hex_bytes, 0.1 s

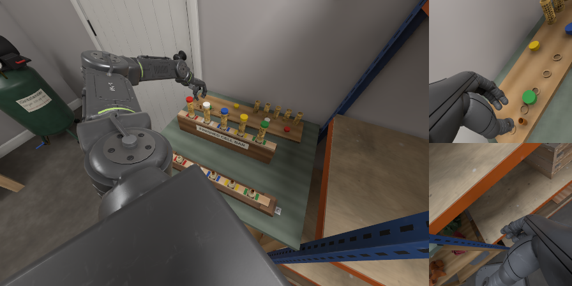R 367 488 -213, -63 48 61, 74 62 28, 81, tips 13 -10 103, 18 89 104, 3 90 105, -11 90 102, -24 88 86. L -72 509 674, 0 100 -1, -70 0 -71, 20, tips 12 -23 104, 20 -56 105, 5 -56 105, -8 -34 55, -18 -33 50. Base. Head 53 53. Camera 593, 0 80 60, 100 0 0

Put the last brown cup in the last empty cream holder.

8008008008008008000008008008008008008008008008008008008008008008008008008008028047F0BFA800800800800800800800800800800800800800800800800800800800800
